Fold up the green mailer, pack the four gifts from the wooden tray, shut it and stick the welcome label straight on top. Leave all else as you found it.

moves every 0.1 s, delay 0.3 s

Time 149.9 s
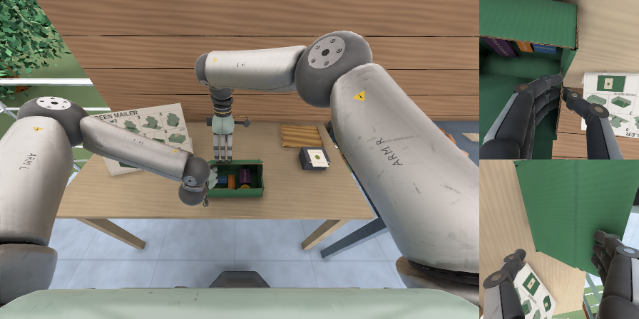C549 R484612361497599486501486401110t500435645i523563647m500563647r477562647e534523311 L468638349500566575400505495000t500510644i523496646m500495646r477494646e410548315 E500549

Ri500501500 L501498498t500498499i500501500m500502499r500502499e506492503
Lt500501500i500499500m500499500r500499500
L501498498
Lt500500499i500498500m500499500r500499500
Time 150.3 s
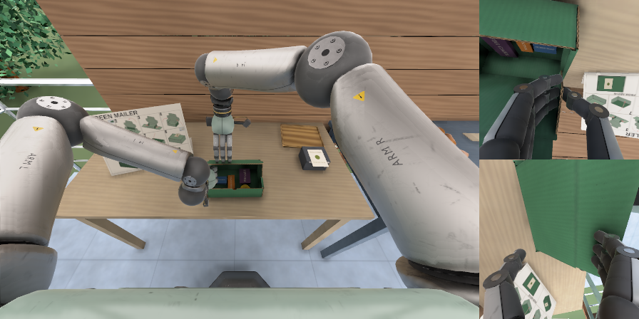C549 R484611361497599486501486401110t500435645i523563647m500563647r477562647e534523311 L468638349500566575400505495000t500510644i523496646m500495646r477494646e411547315 E500549

Lm500499500
Lt500503500i500495500m500496500r500496500
L502498497t500508500i500489500m500489500r500491500
L503495490498500500500t500514500i500486500m500486500r500488500
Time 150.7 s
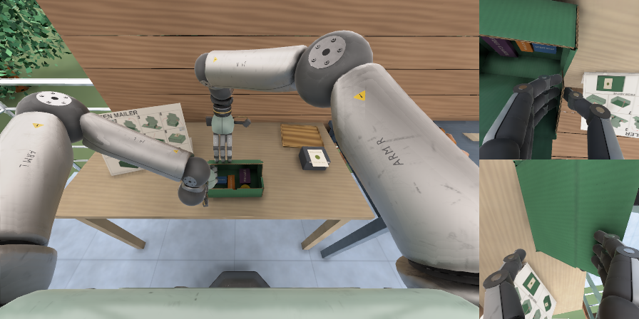C549 R484611360497599486501486401110t500435645i523563647m500563647r477562647e535523311 L468637349499566575400505495001t500513644i523495646m500494646r477492646e412546315 E500549

L503492481495500500500t500514500i500485500m500486500r500487500
L502489471489500500500i500488500m500489500r500489500
L499488467483501499500t500505500
L487492475484503497500t500501500
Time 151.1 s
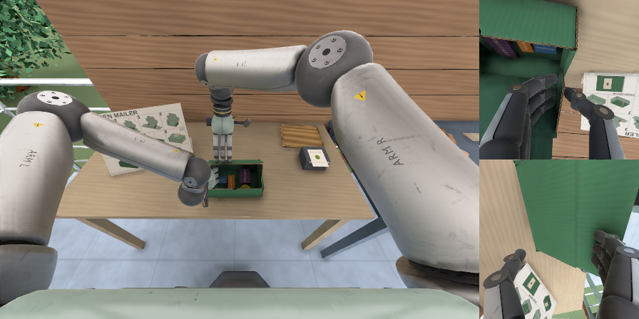C549 R484611360497599486501486401110t500435645i523563647m500563647r477562647e535523311 L468637348499566575400505495012t500517644i523488646m500488646r477487646e412545315 E500549

L476497486486506495500
R500501498 L470499494489508493500e418510443
R500501497 L469500502492509491500e424513432
R501502496 L469500508494510489500
